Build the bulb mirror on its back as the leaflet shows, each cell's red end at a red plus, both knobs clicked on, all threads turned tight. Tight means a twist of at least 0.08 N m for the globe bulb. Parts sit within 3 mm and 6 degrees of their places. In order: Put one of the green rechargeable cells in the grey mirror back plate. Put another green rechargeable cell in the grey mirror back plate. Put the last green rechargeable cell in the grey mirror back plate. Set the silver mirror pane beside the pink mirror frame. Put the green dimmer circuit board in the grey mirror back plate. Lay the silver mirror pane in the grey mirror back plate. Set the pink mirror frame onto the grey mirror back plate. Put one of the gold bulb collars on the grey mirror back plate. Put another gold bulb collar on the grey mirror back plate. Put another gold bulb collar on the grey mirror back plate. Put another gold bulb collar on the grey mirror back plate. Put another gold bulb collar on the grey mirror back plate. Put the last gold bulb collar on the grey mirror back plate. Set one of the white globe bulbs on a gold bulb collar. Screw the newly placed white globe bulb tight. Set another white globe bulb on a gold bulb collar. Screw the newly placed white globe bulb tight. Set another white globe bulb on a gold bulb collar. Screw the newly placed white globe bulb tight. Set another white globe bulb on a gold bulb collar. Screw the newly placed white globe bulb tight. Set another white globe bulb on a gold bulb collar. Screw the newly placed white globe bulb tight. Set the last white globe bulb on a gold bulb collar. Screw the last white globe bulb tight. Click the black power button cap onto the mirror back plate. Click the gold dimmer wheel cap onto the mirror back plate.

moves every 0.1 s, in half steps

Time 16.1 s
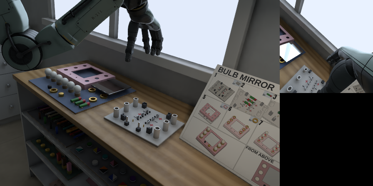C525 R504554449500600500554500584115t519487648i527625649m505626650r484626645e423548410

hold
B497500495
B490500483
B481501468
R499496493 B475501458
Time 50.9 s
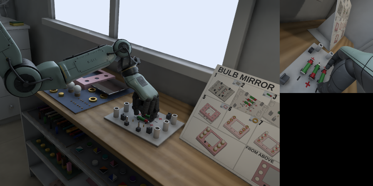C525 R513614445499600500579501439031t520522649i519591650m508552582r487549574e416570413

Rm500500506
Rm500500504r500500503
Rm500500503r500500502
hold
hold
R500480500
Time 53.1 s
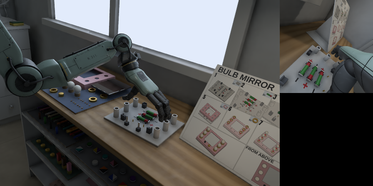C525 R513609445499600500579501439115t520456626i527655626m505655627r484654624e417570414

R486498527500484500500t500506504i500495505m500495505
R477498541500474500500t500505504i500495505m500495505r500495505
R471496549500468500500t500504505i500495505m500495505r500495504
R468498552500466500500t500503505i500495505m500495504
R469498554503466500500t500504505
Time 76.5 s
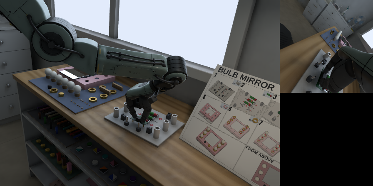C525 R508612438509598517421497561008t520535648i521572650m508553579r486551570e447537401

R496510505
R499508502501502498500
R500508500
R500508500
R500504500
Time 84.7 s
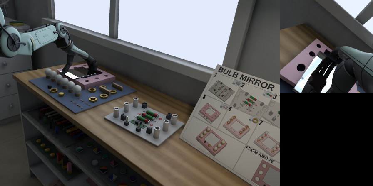C525 R427614544500600500568501573115t519465635i527645635m505646636r484647632e392549435

hold
hold
Rt500501501i500500501m500498502r500497502
R500498500t500504503i500497503m500496504r500494504
Rm500495504r500494504
Rt500503502i500495504m500495504r500495504
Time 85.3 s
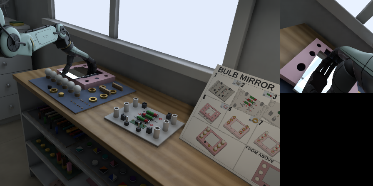C525 R427615544500600500568500573115t519469637i527643637m505642639r484642635e392550434

Rt500502501i500495504m500495504r500496503
Rt500502501i500495504m500495504r500496503
Rt500503502i500495504m500495504r500495503
Rt500504502i500494504m500494504r500496503
Ri500499500m500494503r500496503
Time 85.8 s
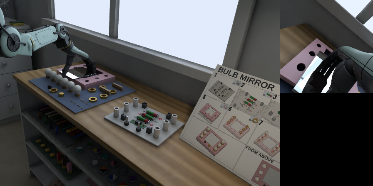C525 R427614544500600500568500573115t520472639i527637643m505635645r484635640e392549434

Rt500505501i500496501m500498499r499500500
Rt500511503i500492502m500497499r500498501
Rt499516505i500488504m500494500r500496501
Ri500487505m500492502
R500498500
Rt498514505
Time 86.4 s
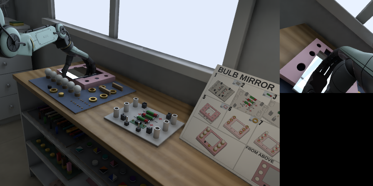C525 R427614544500600500568500573115t521476641i527636643m505635645r484635640e392550434

R500498500
R500496500
hold
hold
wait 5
R500482500
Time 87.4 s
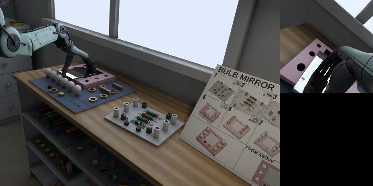C525 R427614544500600500568500573115t520475641i527635643m505634645r484635641e392550434

R503468497
R517470483t498515504r501498501
R535480464
R550484448500498500500
R560488438
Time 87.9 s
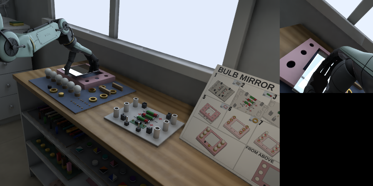C525 R434608536500600500568500574115t520475641i527636643m505635645r484636640e394552428

R567492430500498500500t497514504m501493501r500496501
R569492427
R570494426500498500500
R572494427
R572494427
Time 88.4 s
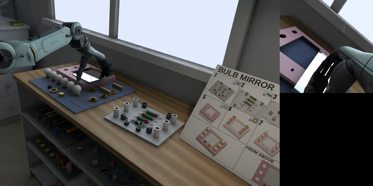C525 R453606516500600501566500575115t519475641i527636643m505635645r484635640e396556415

R570494426498498499500
R570496426
R572496427498498499500
R570496426
R570496426
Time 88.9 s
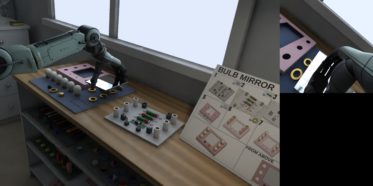C525 R473604495500600500565500576115t519475641i527636643m506635645r484635640e398557407

R570498426499498502500t499513504m500493501r500497501
R570498426
R572496427498498499500
R570498426
R570498426
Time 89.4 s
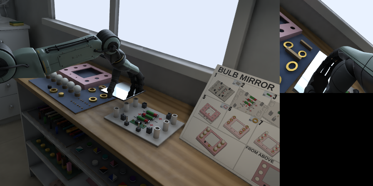C525 R493604474499600500563500578115t519475641i527636643m505635645r484635640e405556404

R570498426500498500500
R569500427
R568502432
R560504438498500499500
R549506449498498499500
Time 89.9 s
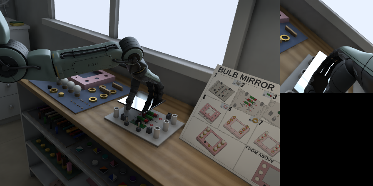C525 R512605455499600501562500579115t519475641i527636643m505635645r484635640e416554402

R528518469
R511528486
R503518497
R500504500
hold
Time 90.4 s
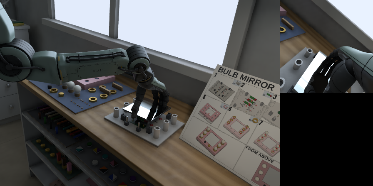C525 R516609450499600500561500579115t519475641i527636643m505635645r484635640e419553401

hold
R502506501
R503514503
R502516501503500500500
R500516500
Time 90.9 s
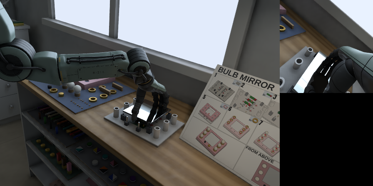C525 R516612451499600501561500579115t519475641i527636643m505635645r484635640e419553401

R498516499
R500516500
R500514500
R500510500501500498500t499512503i499487504m500492501
hold
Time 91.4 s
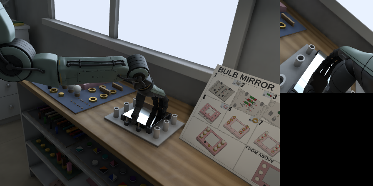C525 R516616450500600502561499579115t520475641i527636643m505635645r484635640e419553401

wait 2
R500502500t500509503i500490503m500494501
Rt499503501i500497501m500498500r500499500
Rt499500500i500501500m500501500r500501500
Rt500499500i500501500m500501500r500501499
Rt499499499i500500499m500501499r500501499
Rt501498499i500500499r500501499
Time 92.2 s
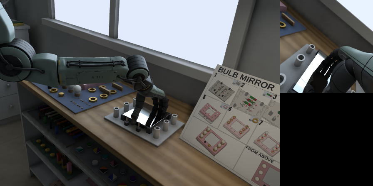C525 R516617450500600501561499579115t520473640i527638641m505637644r484637639e419553401

Rt504497497i500502497m500503497r500503498
Rt498494496i500506495m500508493r500507495
Rt498494495i500505496m500507494
Rt497497499m500504497
R500496500t500503501i500500501m500498502r500497502
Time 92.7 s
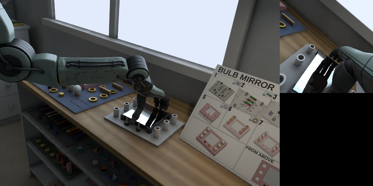C525 R516617450500600502561498579115t519467636i527643637m505644638r484644634e419553401

R500482500t500509505i500496504m500493505r500492505
R499464502t500510505i500492506m500490507r500490507
R491446508t500511506i500489507m500489507r500489507
R482436516t500507505i500489507m500489507r500489506
R465434531500502500500t500504503i500489507m500489505r500489504
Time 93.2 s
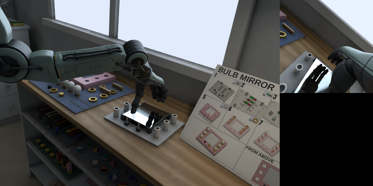C525 R514603453501600502562498579115t519481644i527631646m505629648r484628644e417553401

R448438545503502500500t500502502i500489505m500489503r500489502
R436448556503502500500t500505503i500489503m500489501r500490501
R430460564t500508503i500490501m500490500r500490500
R426470566501502498500t500510503i500491500m500490500r500490500
R425476568t500511502i500491500m500490500r500490500
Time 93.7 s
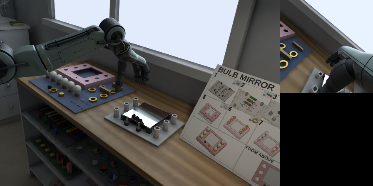C525 R495591470503600503564496577104t519490648i527614650m505612650r484611645e405556402

R422482568503502500500t500511501i500491500m500489500r500490500
R422486568t500509500i500490500m500489500r500489500
R422492568503500500500t500506499i500490500m500489500r500489500
R423494569503502500500t500505499i500489500m500489500r500495500
R423498569503502500500t500507500i500494500m500495500r500495500
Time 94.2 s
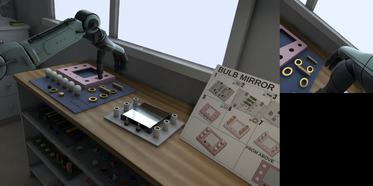C525 R473588489504600505565494576074t519503649i527598650m505595650r484597645e396558403

R423502569t500510500i500495500m500496500r500496500
R421506570501500498500t500511500i500496500
R422508568503502497500t500511500
R422510568t500501500m500499500
R422514568503502500500t501506500i500494500m500498500
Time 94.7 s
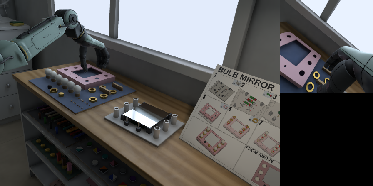C525 R451590509506600506566491574059t519515649i527593650m505592650r484593645e392558406

R425518568t500502500i500499500m500501500
R425520568503500500500m500501500
R425524568503500500500t500502500
R424530565503502500500
R430532561
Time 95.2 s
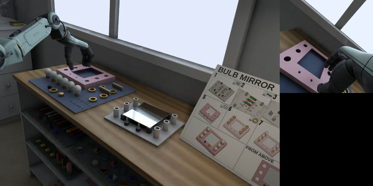C525 R430597528507599507567489573054t520519649i527592650m505593650r484593645e389557414

R438534555503500500500
R448534545503500500500
R458530536501502498500
R476516520
hold
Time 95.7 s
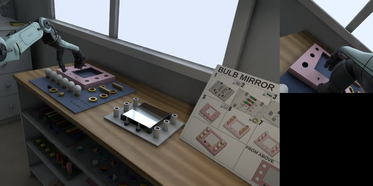C525 R419604537509599508568488572054t520520649i527592650m505593650r484593645e387555422

hold
hold
hold
hold
R500502500
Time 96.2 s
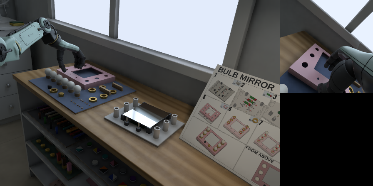C525 R419604537509599508568488572054t520520649i527592650m505593650r484593645e387555422

hold
hold
R502500501
hold
R500500500
R498508499
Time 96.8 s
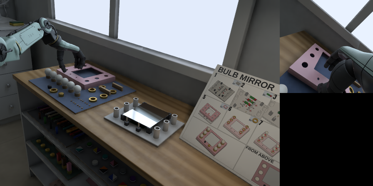C525 R419605537509599508568488572054t520520649i527592650m505593650r484593645e387555422

R500522500
R500532500
R500536500
R500532500
R500522500
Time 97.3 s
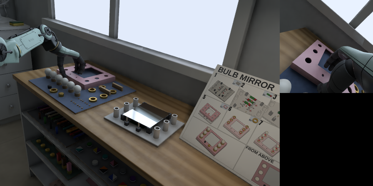C525 R419613537509599508568488572054t520520649i527592650m505593650r484593645e387555422

R500514500
hold
hold
Rt500502500i500498500m500498500r500498500
Rt500505500i500495500m500495500r500495500
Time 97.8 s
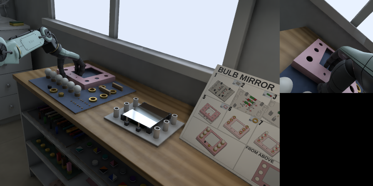C525 R419614537509599508568488572052t520520649i527591650m505592650r484592645e387555422

Rt500505500
Rt500505500i500495500m500495500r500495500
Rt500505500i500495500m500495500r500495500
Rt500499500i500495500m500495500r500495500
Rt500505499i500498500m500499500r500498500
Rt501516497i500493499m500497499r500498500
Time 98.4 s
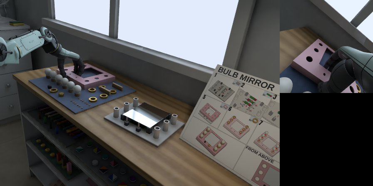C525 R419614537509599508568488572043t520523649i527585650m505585650r484585645e387555422

Rt502528493i500488497m500495498r500497499
Rt502530492i500486496m500493498
Rt502530492i500484496m500491498r500496499
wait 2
Rm500492497
hold
R500496500
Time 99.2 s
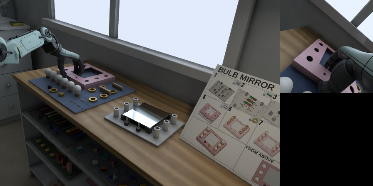C525 R419614537509599508568488572039t520526649i527584650m505585650r484585645e387555422

R500484500
R501470498
R509460489
R517454475501498498500
R534458455
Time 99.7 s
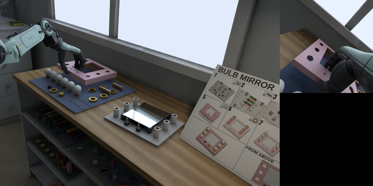C525 R422605533509599509567488573039t520526649i527585650m505585650r484585645e387555419

R549468437
R558476428500498497500
R560482423
R561486421
R563490419498498499500
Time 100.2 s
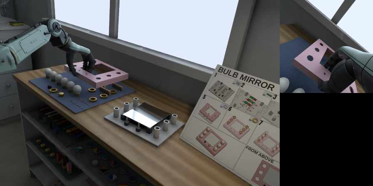C525 R439600512509599509566487574039t521526649i527585650m505585650r484585645e388559403

R563492419
R563492419500498497500
R564494421
R561496421498500496500
R563498419498500496500
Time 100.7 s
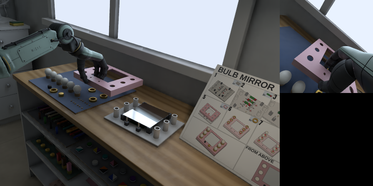C525 R456598490510599508565487575039t521526649i527585650m505585650r484585645e384559392

R563498419500498497500
R563498419500498497500t500529492
R564498421498500496500
R563500419498500496500
R561502421
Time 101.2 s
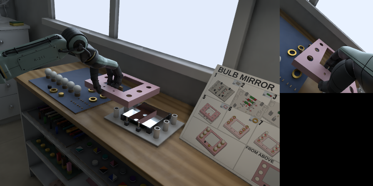C525 R474598467511599509563486576039t520526649i527585650m505585650r484585645e381559390

R561504421497498497500
R563504419
R561504421500500497500
R559506424500500497500
R553506432
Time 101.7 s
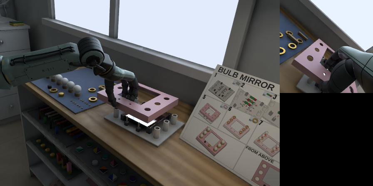C525 R491600445512599508562486577039t520526649i527585650m505585650r484585645e386559392

R545506444498498496500
R535506456
R525504466
R514500480
R505498494
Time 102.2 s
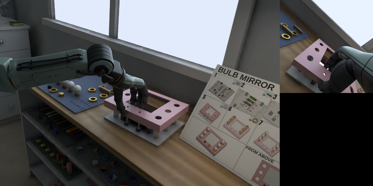C525 R498601436513599508561485578039t520526649i527585650m505585650r484585645e392559393

hold
hold
R500506500500500500500
R500514500502498501500
R500518500500498503500
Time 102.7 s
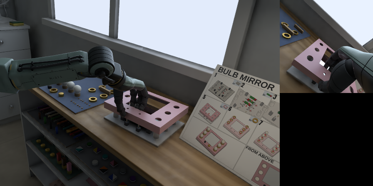C525 R498604436512599508560486579039t520526649i527585650m505585650r484585645e392559393

R501520498500498503500
R500520500502498501500
R500518500
R500516500
R500514500500500500500
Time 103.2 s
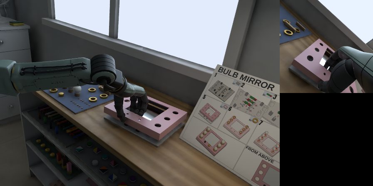C525 R499609436511599508560487579039t520526649i527585650m505585650r484585645e393559393

R499508502
hold
hold
Rt500529492i499483495m501491497r500496499
hold
hold
